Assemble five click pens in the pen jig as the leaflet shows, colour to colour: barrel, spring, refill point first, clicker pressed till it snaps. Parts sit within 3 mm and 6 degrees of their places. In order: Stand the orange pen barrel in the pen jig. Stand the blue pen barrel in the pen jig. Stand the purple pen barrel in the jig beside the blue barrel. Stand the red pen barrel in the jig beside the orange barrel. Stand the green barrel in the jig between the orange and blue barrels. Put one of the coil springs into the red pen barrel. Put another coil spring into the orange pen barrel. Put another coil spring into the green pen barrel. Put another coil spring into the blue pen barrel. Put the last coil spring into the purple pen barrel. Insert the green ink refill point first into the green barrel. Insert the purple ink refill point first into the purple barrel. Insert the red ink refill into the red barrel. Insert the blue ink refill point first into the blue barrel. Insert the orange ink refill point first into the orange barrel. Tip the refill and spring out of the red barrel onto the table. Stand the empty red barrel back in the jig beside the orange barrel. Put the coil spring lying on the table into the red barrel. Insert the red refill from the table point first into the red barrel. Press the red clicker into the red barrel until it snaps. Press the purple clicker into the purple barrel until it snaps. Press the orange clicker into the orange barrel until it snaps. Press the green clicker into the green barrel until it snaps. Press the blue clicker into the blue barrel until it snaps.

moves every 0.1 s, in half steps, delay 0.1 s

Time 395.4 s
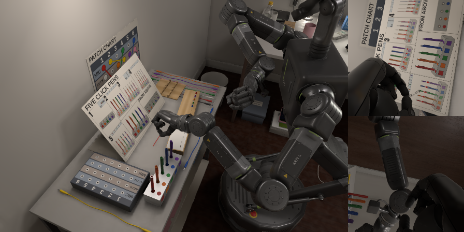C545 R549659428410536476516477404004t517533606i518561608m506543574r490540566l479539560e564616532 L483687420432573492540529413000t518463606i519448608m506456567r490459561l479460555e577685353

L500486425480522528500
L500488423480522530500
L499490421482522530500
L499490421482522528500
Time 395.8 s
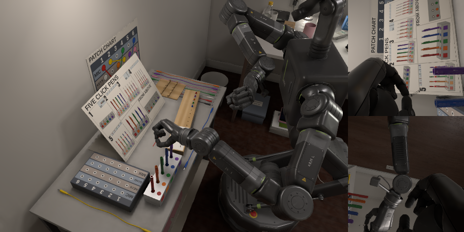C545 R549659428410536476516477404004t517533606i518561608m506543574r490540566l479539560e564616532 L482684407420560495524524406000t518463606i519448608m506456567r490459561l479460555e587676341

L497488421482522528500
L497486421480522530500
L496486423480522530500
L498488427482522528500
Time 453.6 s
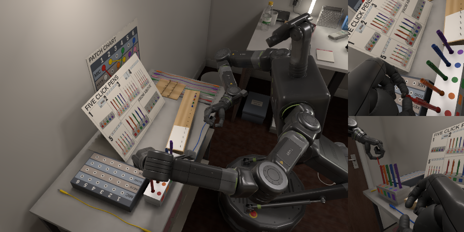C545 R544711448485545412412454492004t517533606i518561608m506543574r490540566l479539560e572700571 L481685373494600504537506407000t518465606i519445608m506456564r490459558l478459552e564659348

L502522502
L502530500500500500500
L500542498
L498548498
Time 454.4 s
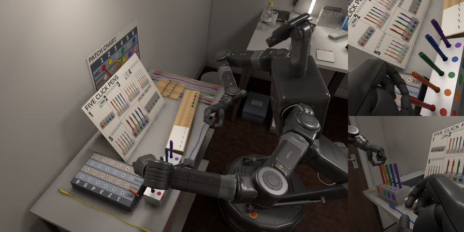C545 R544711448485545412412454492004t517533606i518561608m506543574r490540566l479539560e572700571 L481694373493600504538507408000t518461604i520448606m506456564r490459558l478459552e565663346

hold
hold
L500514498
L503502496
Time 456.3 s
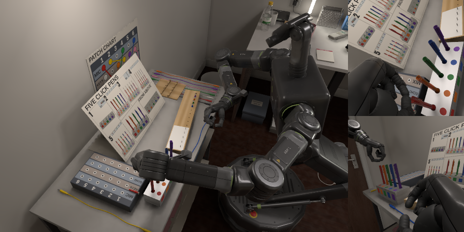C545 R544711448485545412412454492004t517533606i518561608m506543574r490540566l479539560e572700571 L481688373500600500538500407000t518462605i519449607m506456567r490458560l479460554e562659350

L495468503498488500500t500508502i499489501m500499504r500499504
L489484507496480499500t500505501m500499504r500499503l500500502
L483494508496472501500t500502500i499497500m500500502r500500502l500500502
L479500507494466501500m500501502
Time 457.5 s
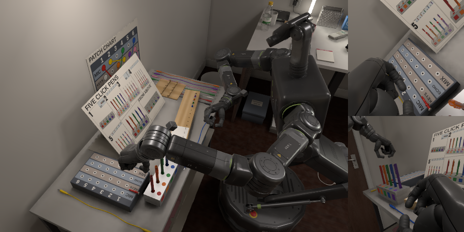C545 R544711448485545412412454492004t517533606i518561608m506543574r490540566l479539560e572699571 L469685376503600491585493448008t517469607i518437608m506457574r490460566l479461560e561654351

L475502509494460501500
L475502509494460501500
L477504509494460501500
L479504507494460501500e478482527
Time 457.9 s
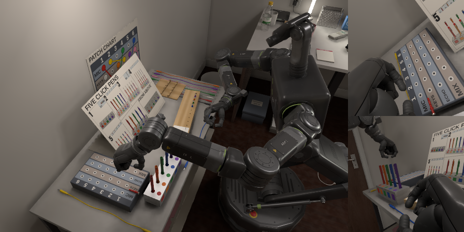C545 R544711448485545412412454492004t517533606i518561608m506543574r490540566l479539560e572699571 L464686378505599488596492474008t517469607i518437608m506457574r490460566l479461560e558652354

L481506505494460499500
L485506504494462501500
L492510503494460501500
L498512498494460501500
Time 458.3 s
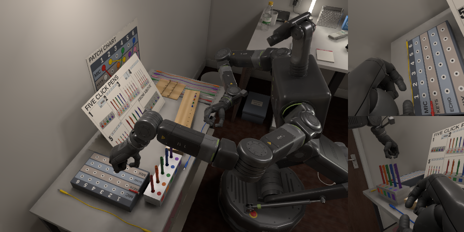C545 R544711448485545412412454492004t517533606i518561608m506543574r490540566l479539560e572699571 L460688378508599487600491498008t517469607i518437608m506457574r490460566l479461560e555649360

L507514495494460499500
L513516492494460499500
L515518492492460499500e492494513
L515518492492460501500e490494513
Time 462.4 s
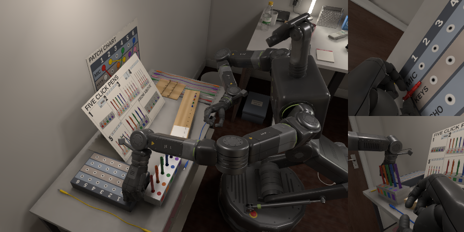C545 R544711448485545412412454492004t517533606i518561608m506543574r490540566l479539560e572700571 L468719370523597487554498584007t517469606i518437607m506457574r490460566l479461560e545658371

hold
Li500499502
Lt500495500i500504501
hold
Li500504501
Lt500498500i500505501
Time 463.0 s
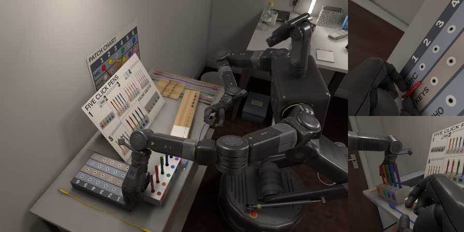C545 R544711448485545412412454492004t517533606i518561608m506543574r490540566l479539560e572700571 L468719370523597487553499585003t517466607i518439607m506457574r490460566l479461560e545658371

hold
Lt500499500i501505500
Lt500498500i501506500
hold
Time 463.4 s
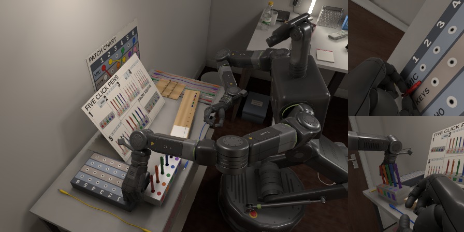C545 R544711448485545412412454492004t517533606i518561608m506543574r490540566l479539560e572700571 L468719369523597487553499585000t517463607i518441608m506457574r490460566l479461560e545658371

Lt500498500i500505500
Lt500498500i501506500
Lt500501499i500501499
Lt500499498i500503498m500500499r500500499l500500499
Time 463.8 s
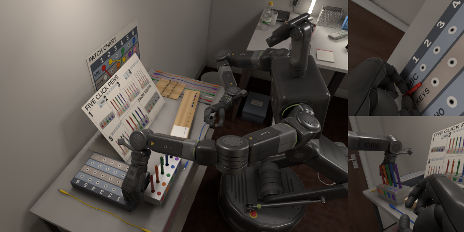C545 R544711448485545412412454492004t517533606i518561608m506543574r490540566l479539560e572700571 L468718369522597487553499585000t517462607i519443609m506457574r490460566l479461560e545658371

Lt501497497i501504497m500500497r500500497l500500497
hold
Lt501498499m500500497r500500497l501500497
Lt500498500m500500497r500500497
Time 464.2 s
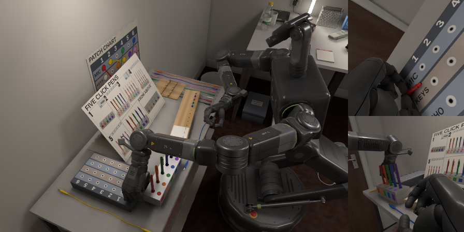C545 R544711448485545412412454492004t517533606i518561608m506543574r490540566l479539560e572700571 L468719370523597487553499585000t518462605i519443607m507457571r490460564l479461557e545658371

Lm500500497l501499498
Lm500500497r500500497l500500498
Lm500500497l500499498
Lm500500497r500499498
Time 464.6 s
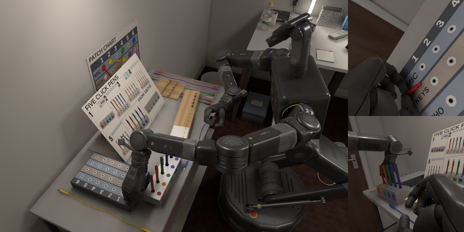C545 R544711448485545412412454492004t517533606i518561608m506543574r490540566l479539560e572700571 L468719370523597487553499585000t518461606i519443607m507457567r490460560l479460554e545658371

Lm500499498l500499499
Lr500499499l500499499
hold
Lr500499499
L503496505
L503488505
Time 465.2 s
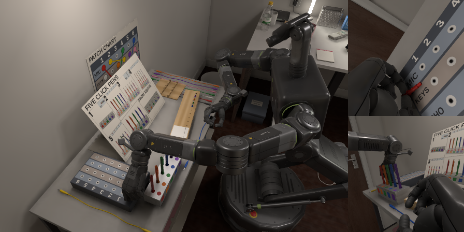C545 R544711448485545412412454492004t517533606i518561608m506543574r490540566l479539560e572700571 L468719370523597487553499585000t518461606i519443607m507456565r490459558l478459552e545658371

L503478505
L504472503t500499499i500502499
L504470501m500500501r500500501l500501501e499484506
L502472500m500500502r500500502l500501502
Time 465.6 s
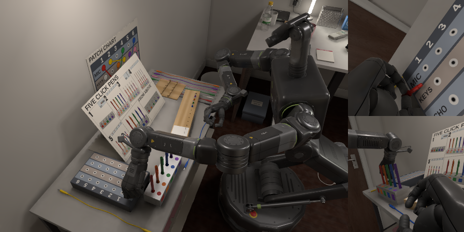C545 R544711448485545412412454492004t517533606i518561608m506543574r490540566l479539560e572700571 L468716370523597487554498584000t518462606i519444607m507456565r490458558l478459552e545656371

L502476502t500499500
Lm500500502
hold
hold
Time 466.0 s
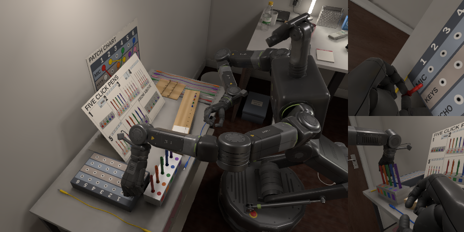C545 R544711448485545412412454492004t517533606i518561608m506543574r490540566l479539560e572700571 L468712370523596487554498584000t517462606i519444607m507456567r490458560l478460554e545654371

L502474500
L502450500
L502420502
L504402503498500500500
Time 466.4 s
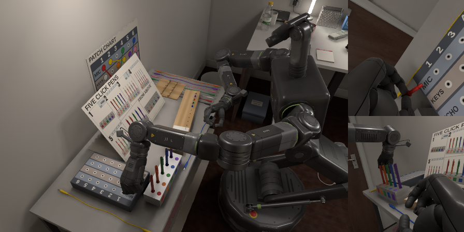C545 R544711448485545412412454492004t517533606i518561608m506543574r490540566l479539560e572700571 L468706370523596487554498584000t517462606i519444607m507456567r490458560l478460554e546652371

L506388503496504501500e508452513
L510390503492510503500e513452508
L516416504487520506500e526456487
L520454505481528507500e530474470
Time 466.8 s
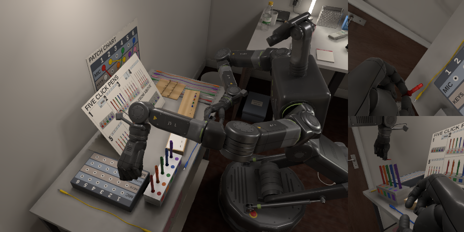C545 R544711448485545412412454492004t517533606i518561608m506543574r490540566l479539560e572699571 L469685370521596483557502582000t517462606i519444607m507456567r490458560l478460554e548644372

L522470505477534509500
L524476505477534509500
L525478506477534509500
L524478505476534511500
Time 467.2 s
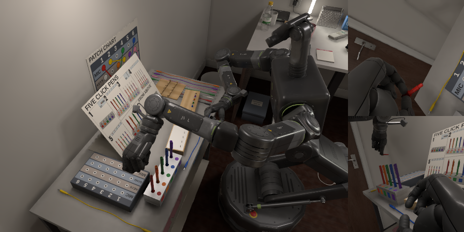C545 R544711448485545412412454492004t517533606i518561608m506543574r490540566l479539560e572700571 L472679370509593465573518566000t517462606i519444607m507456567r490458560l478460554e555639365

L524478505478534511500
L525478506479534509500
L525480506477534509500
L525480506477534509500e534518460
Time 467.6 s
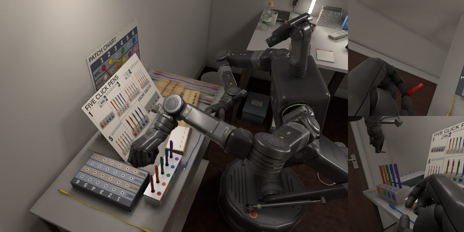C545 R544711448485545412412454492004t517533606i518561608m506543574r490540566l479539560e572700571 L476675370493587450585532543000t517462606i519444607m507456567r490458560l478460554e563639356

L524478503478532511500e536524458
L524478503478532511500e538526459
L524480503477534509500e536538458
L526478504477534509500
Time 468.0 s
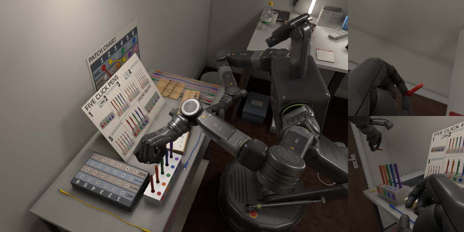C545 R544711448485545412412454492004t517533606i518561608m506543574r490540566l479539560e572700571 L479672370476578442589542520000t517462606i519444607m507456567r490458560l478460554e570643348

L526480502477534509500
L526478502476534511500
L524480501478534511500
L524480501478534511500
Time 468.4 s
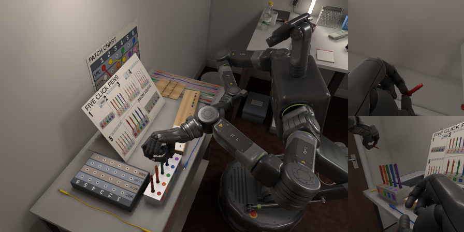C545 R544711448485545412412454492004t517533606i518561608m506543574r490540566l479539560e572700571 L484667371455564438586549488000t517462606i519444607m507456567r490458560l478460554e579650340

L524480501476534511500
L524480501477532509500
L524478499477534509500
L524478499478534511500
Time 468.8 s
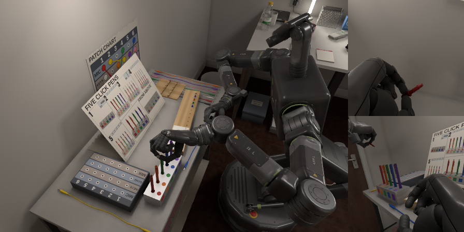C545 R544711448485545412412454492004t517533606i518561608m506543574r490540566l479539560e572700571 L487664371439553441579551465000t517462606i519444607m507456567r490458560l478460554e589660333

L522482499478534511500
L520484501478534511500t501498499
L512492500478534513500i501503499m500500499r500500499
L504502501478532515500t501497499m500500498l501499499
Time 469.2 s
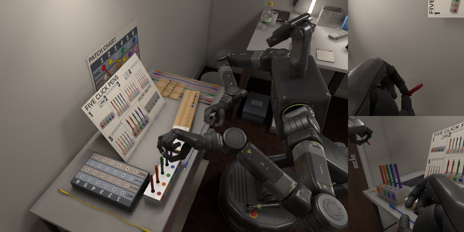C545 R544711448485545412412454492004t517533606i518561608m506543574r490540566l479539560e572700571 L491660371421538451561548437000t518462606i519444607m507456567r490458560l478460554e600670330

L496512501477532517500r500499498
L492516503479532517500i500503499l500499498
L492518503481534518500m500500499
L490518503479534517500i500504498
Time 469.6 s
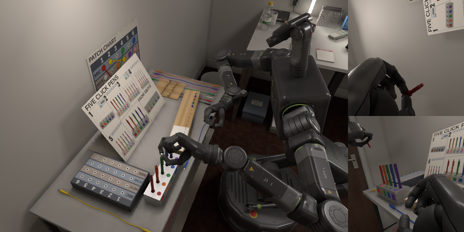C545 R544711448485545412412454492004t517533606i518561608m506543574r490540566l479539560e572700571 L489662371409521466540543419000t518462606i519444608m507456566r490458558l478459553e607677329

L490518501479532517500
L488516502479532517500i501503499
L488516502479532517500t500498499i501502499m500500501r500501501l501501501
L488516502479534517500i500502499m500500502r500501502l501501502
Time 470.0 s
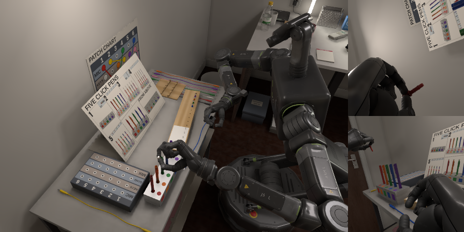C545 R544711448485545412412454492004t517533606i518561608m506543574r490540566l479539560e572700571 L486665372402508482519535409000t518462606i519445608m507456565r490458558l478458552e610677329

L488518502479534517500
L488518502481534518500m500500502
L488518502479532517500
L488516502479532517500
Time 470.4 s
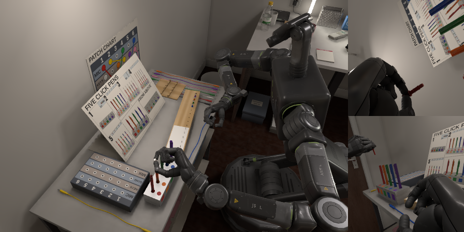C545 R544711448485545412412454492004t517533606i518561608m506543574r490540566l479539560e572700571 L483669373401494508491521403000t518462606i519445608m507456567r490459560l479459554e605674329

L486514502479532517500
L486516502481532518500
L488522502484528516500
L492528503486520512500
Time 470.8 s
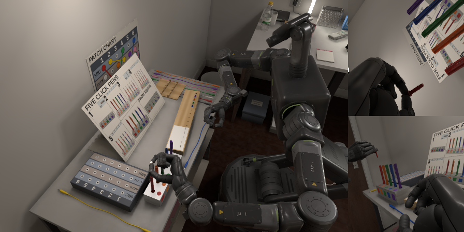C545 R544711448485545412412454492004t517533606i518561608m506543574r490540566l479539560e572700571 L480672374406485531468506405000t518462606i519445608m507456568r490459560l479459554e595670331

L496532501491512507500
L500530502
L502518502
hold
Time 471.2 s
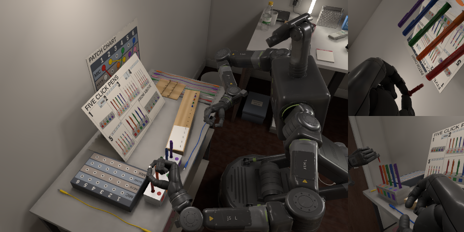C545 R544711448485545412412454492004t517533606i518561608m506543574r490540566l479539560e572700571 L479679374409482539461499408000t518462606i519445608m507456568r490459560l479459554e589669333

hold
L504498501501498494500
L502500500500498488500
L502502500500500484500
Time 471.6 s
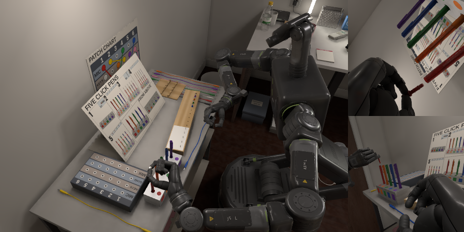C545 R544711448485545412412454492004t517533606i518561608m506543574r490540566l479539560e572700571 L479679374409485538462501408000t518462606i519445608m507456568r490459560l479459554e589669333

L502502500500500484500
L502500500500500486500
L502498500499500490500
L502498500499500494500
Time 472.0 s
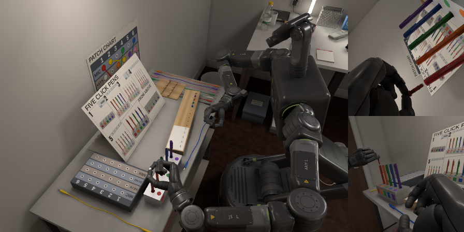C545 R544711448485545412412454492004t517533606i518561608m506543574r490540566l479539560e572700571 L479681374408493538462504408000t518462606i519445608m507456568r490459560l479459554e590669332

hold
Lt500499500i501503498r500500501l500500501
hold
hold
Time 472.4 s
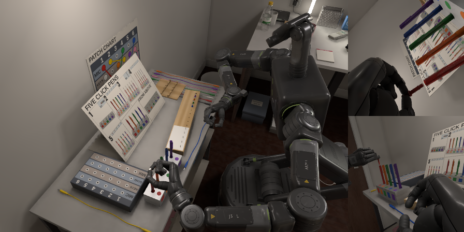C545 R544711448485545412412454492004t517533606i518561608m506543574r490540566l479539560e572700571 L479681373407496538462505408000t518462606i519445608m507456568r490459560l479460555e590669332

L504502503
L504508503
L504514503498500502500
L504516503
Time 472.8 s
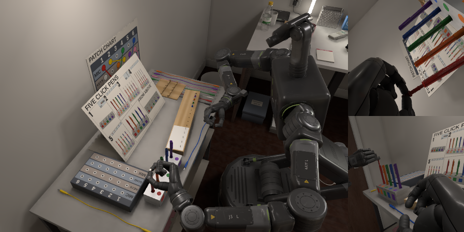C545 R544711448485545412412454492004t517533606i518561608m506543574r490540566l479539560e572700571 L479682374407496538462505408000t518462606i519445608m507456568r490459561l479460555e590669332

L502520502
L502526500
L500520500
L502506500t501497498i500503499r499500499l500500499
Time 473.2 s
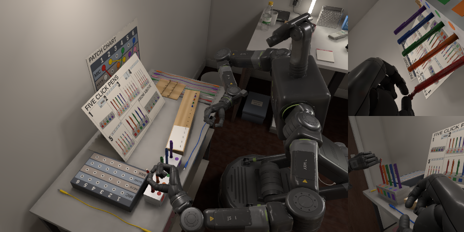C545 R544711448485545412412454492004t517533606i518561608m506543574r490540566l479539560e572700571 L479687374408496538462504408000t517462606i519446607m507456568r490459561l479460555e589670333

Lt500497499m500500499
Lt500497499i500502500m500500498r500499498l500500498
Lt500497499m500500498r500499498
Li500502499m500500498l500499499
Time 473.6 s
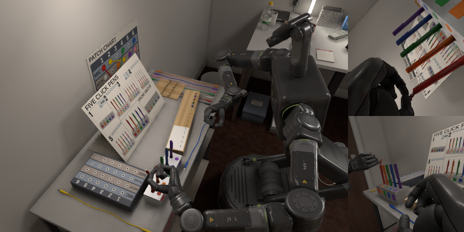C545 R544711448485545412412454492004t517533606i518561608m506543574r490540566l479539560e572700571 L479687374408496538462504408000t517460606i519448607m507456566r490458559l478460553e589670333

L504496501i500502499r500500499
L508494501t500499500i500501500m499500500l501500500
Lm500500502r500501501l501501501
L504496501m500500502r500501502
Lt500498499m500500502l500500501
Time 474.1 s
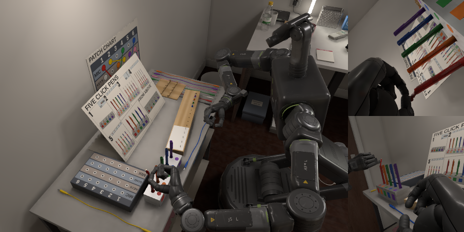C545 R544711448485545412412454492004t517533606i518561608m506543574r490540566l479539560e572700571 L480686374407496538462504408000t517460606i519448607m506456566r490458558l479459553e590670332

Ll500500501
L508492499m500500501r500500501
L521484495t501502500i500497500m500500502r500500502l500500502
L530474490t500507501i499492500m500502504r500502503l501502503
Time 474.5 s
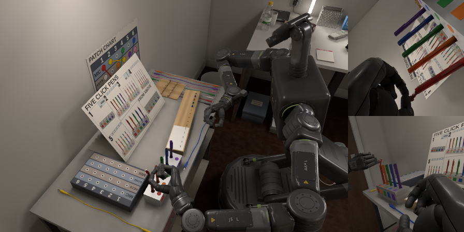C545 R544711448485545412412454492004t517533606i518561608m506543574r490540566l479539560e572700571 L480686373408496538462504408000t517460606i519448607m506456567r490459560l478460554e590670332

L530468484502496500500t500509501i498490501m500501504r500502504l501501503
L513466482504492499500i499492500m500501504l501501503
L483466477506484499500t500504500r500500502l500500502
L453466473508476497500i500499500m500499502
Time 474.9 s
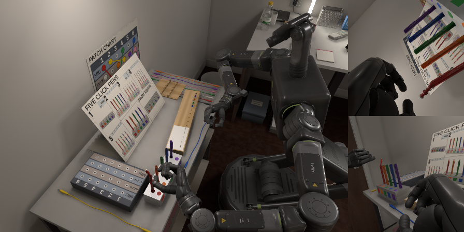C545 R544711448485545412412454492004t517533606i518561608m506543574r490540566l479539560e572700571 L484680369406496534466506406006t517468607i518437608m507458573r490461565l479461558e597671331

L436466469513468496500r500499501l500500501
L428464464515464494500
L431464460517462494500
L435464457517462494500
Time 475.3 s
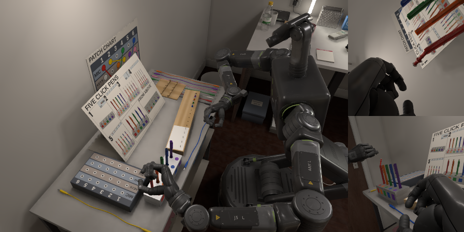C545 R544711448485545412412454492004t517533606i518561608m506543574r490540566l479539560e572700571 L471674362401497513487515402008t517469607i518437608m507457574r490460566l479461560e592670332

L439468455517462492500
L441470456517462490500
L445474456518464488500
L451476457518464488500
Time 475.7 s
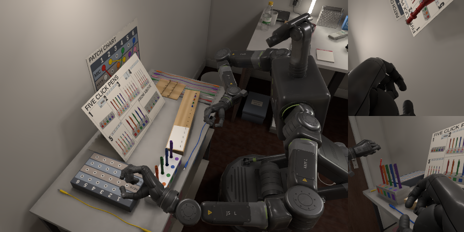C545 R544711448485545412412454492004t517533606i518561608m506543574r490540566l479539560e572700571 L458669352401503488513527405008t517469607i518437608m507457574r490460566l479461560e587668334

L457480458520464489500
L461482460520466487500
L465488461520466485500
L469490463520466485500
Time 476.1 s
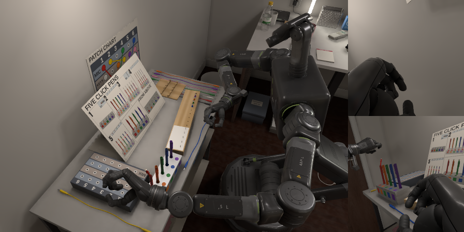C545 R544711448485545412412454492004t517533606i518561608m506543574r490540566l479539560e572700571 L449666343407515467537537414008t517469607i518437608m507457574r490460566l479461560e581666336

L474496468521468483500
L478498471521470481500
L481498473523470481500
L487502478523472481500e473470523
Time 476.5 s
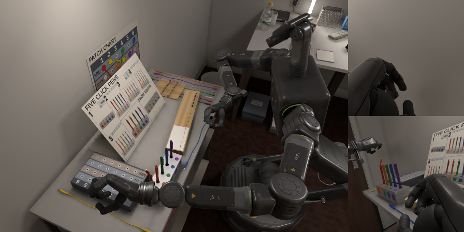C545 R544711448485545412412454492004t517533606i518561608m506543574r490540566l479539560e572700571 L444667335419532451558542430008t517469607i518437608m507457574r490460566l479461560e576661339

L490506485523472479500e472470524
L495508489521474477500
L499508496521476477500e475476523
L502512500521476477500
